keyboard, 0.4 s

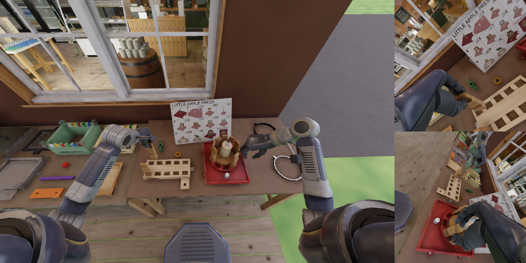R 241 529 305, 0 100 2, -97 0 23, 21, tips 15 29 124, 23 65 125, 7 65 125, -10 40 66, -22 39 59. L -248 553 388, 0 100 0, -4 0 -100, 5, tips 14 -34 124, 24 -52 126, 6 -55 125, -10 -42 57, -22 -41 51. Base. Camera 800, 0 76 65, 100 0 0

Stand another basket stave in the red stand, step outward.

L> d73 r54 s14 e7 x5
